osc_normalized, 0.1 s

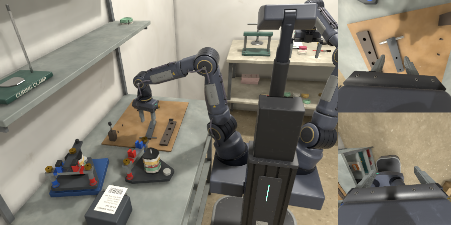R 418 -153 311, 0 0 -100, 0 -100 0, 110. L 45 563 88, 0 0 -100, 23 97 0, 54. Base. Camera -953 124 799, 81 26 -53, 27 -96 -7

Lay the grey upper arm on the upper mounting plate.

[0.000, 0.000, 0.000, 0.000, 0.000, 0.000, -1.00, 0.050, 0.008, -0.058, -0.001, 0.001, 0.168, 0.02, 0.000, 0.000, 0.000]
